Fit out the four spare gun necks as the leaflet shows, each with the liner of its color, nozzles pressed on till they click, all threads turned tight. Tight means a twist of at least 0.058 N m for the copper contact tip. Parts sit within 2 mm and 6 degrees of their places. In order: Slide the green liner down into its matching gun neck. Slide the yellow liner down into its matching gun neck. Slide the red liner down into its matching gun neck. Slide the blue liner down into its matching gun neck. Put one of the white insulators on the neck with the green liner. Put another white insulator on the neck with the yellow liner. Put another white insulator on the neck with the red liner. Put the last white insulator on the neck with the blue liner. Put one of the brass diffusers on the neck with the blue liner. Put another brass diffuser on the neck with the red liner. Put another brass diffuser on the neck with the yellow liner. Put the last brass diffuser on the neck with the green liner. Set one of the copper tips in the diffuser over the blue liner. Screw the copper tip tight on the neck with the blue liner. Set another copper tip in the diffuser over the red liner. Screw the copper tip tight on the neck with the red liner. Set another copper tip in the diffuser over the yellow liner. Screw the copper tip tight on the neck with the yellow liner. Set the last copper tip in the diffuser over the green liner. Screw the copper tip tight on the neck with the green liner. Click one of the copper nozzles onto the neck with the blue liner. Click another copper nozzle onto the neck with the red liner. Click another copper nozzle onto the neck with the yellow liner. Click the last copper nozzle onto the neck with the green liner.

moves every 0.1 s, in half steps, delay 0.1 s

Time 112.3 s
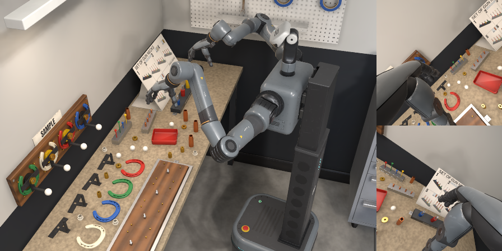C539 R511778718499600500412500548096t517487622i529606624m506607625r482607621e593756773 L469774625500600500588500452096t517513622i529394623m506393625r482393621e530782555

hold
R500496500 L500496500
R500488500e500488500 L500488500e500488500
R500478500e500476500 L500478500e500478500
R501468501e501466501 L503466500e500468500
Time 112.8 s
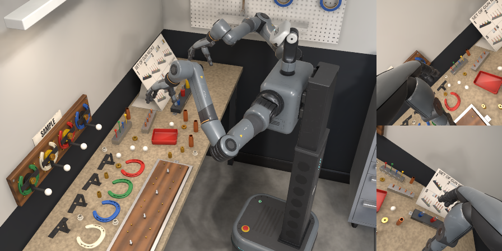C539 R510776718500600500412500548096t517487622i529606624m506607625r482607621e592755772 L469772625500600500588500452096t517513622i529394623m506393625r482393621e530781556

R503458500e500460500 L503458500e500458500
R503448500e499456499 L500448500e499450501
R500446500e499454499 L500448500e499450501
R500454500e500454500 L500454500e500454500
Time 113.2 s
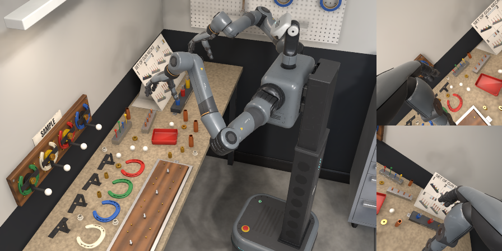C539 R511766718499600500412500548096t517487622i529606624m506607625r482607621e592746772 L469762625500600500588500452096t517513622i529394623m506393625r482393621e530772556

R500456500e500456500 L500456500e500456500
R500458500e500456500 L500456500e500456500
R500458500e500456500 L500458500e500456500
R500458500e500456500 L500458500e500458500
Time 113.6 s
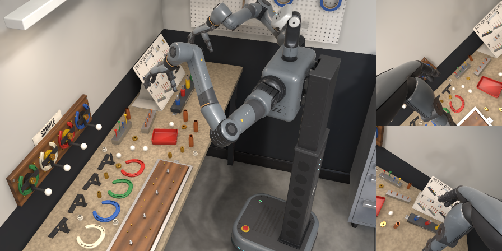C539 R511756718500600500412500548096t517487622i529606624m506607625r482607621e592736772 L469752625500600500588500452096t517513622i529394623m506393625r482393621e530762556

R500454500e500456500 L500454500e500456500
R500454500e500456500 L500456500e500456500
R500458500e500458500 L501458501e500458500
R500460500e500460500 L501460501e500460500
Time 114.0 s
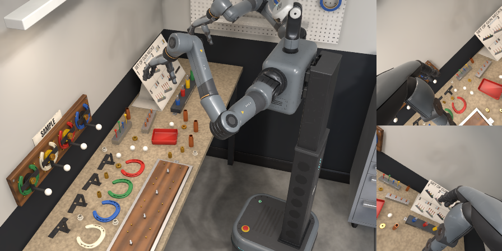C539 R511747718499600500412500548096t517487622i529606624m506607625r482607621e592726772 L469742625501600500588500452096t517513622i529394623m506393625r482393621e530752556

R500460500e500460500 L500460500e500460500
R500460500e500460500 L500460500e500460500
R501462499e500460500 L500462500e500462500
R503460500e500460500 L500460500e500460500
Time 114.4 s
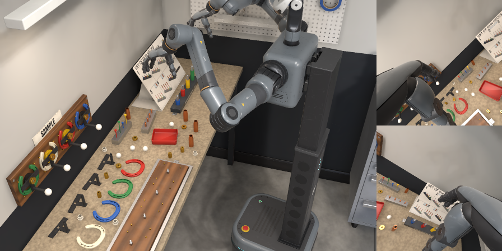C539 R511738718499600500412500548096t517487622i529606624m506607625r482607621e592718772 L469733625500600500588500452096t517513622i529394623m506393625r482393621e530743556

R501462501e501460501 L501462499e501462499
R500470500e501464501 L501470499e501468499
R500482500e501476501 L501482501e501482499
hold
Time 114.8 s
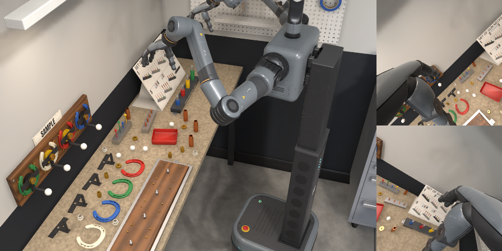C539 R511731718499600500412500548096t517487622i529606624m506607625r482607621e593709772 L469726625500600500588500452096t517513622i529394623m506393625r482393621e530735555

hold
hold
hold
hold
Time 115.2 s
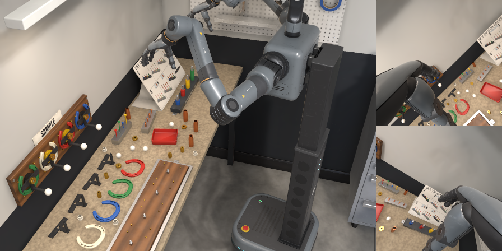C539 R511730718500600500412500548096t517487622i529606624m506607625r482607621e593708773 L469726626500600500588500452096t517513622i529394623m506393625r482393621e530734555

hold
Rr500498500
Rr502475501
R500500500r505446485
Rr504442459
